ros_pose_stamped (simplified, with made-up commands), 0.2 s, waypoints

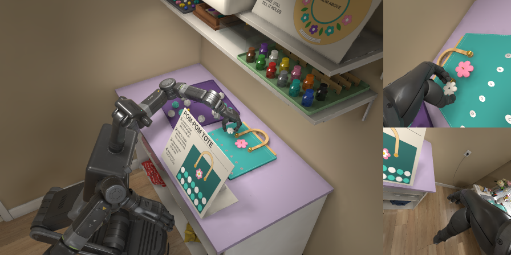R 321 -346 1043, 0 0 -100, 100 0 0, 96, tips 15 -12 123, 21 106 124, 4 106 125, -13 107 122, -28 104 102. L 611 310 872, -1 0 -100, -100 -9 1, 34, tips 15 -20 125, 23 -68 126, 7 -70 125, -10 -41 61, -21 -40 55. Base. Camera 514 -955 2060, -6 73 -68, 100 6 -3
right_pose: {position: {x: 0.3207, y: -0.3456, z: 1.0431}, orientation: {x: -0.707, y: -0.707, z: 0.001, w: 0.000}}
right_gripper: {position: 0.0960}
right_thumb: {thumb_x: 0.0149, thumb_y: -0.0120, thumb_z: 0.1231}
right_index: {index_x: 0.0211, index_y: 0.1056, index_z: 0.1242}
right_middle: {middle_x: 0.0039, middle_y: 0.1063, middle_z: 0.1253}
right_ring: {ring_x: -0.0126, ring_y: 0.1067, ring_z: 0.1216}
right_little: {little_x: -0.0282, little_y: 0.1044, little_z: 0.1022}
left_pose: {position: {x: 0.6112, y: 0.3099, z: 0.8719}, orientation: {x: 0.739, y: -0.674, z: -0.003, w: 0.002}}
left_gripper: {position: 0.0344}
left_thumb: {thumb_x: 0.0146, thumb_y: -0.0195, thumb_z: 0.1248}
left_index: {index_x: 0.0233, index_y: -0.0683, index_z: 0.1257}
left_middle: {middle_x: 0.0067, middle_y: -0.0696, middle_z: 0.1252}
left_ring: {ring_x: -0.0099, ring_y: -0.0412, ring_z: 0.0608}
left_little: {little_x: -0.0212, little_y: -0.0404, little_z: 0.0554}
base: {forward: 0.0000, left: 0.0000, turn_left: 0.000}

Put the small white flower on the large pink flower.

right_pose: {position: {x: 0.3204, y: -0.3456, z: 1.0433}, orientation: {x: -0.707, y: -0.707, z: 0.001, w: 0.000}}
left_pose: {position: {x: 0.6527, y: 0.2720, z: 0.8716}, orientation: {x: 0.745, y: -0.667, z: 0.001, w: 0.002}}
left_gripper: {position: 0.0197}
left_thumb: {thumb_x: 0.0147, thumb_y: -0.0241, thumb_z: 0.1244}
left_index: {index_x: 0.0229, index_y: -0.0661, index_z: 0.1253}
left_middle: {middle_x: 0.0066, middle_y: -0.0673, middle_z: 0.1245}
left_ring: {ring_x: -0.0100, ring_y: -0.0413, ring_z: 0.0604}
left_little: {little_x: -0.0208, little_y: -0.0404, little_z: 0.0554}
base: {forward: 0.0001, left: -0.0001, turn_left: 0.000}
